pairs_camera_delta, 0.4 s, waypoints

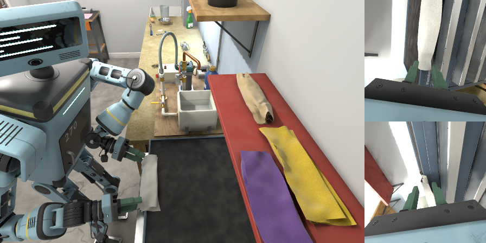R -160 298 760, 95 -5 32, -16 77 62, 34. L -181 159 918, 91 40 12, -38 64 67, 34. Base. Camera 746, 0 -74 -67

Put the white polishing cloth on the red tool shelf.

R: position x=-2 y=-5 z=-5 | L: position x=-4 y=-6 z=-6 | base forward=+0 left=+0 turn_left=+0.0
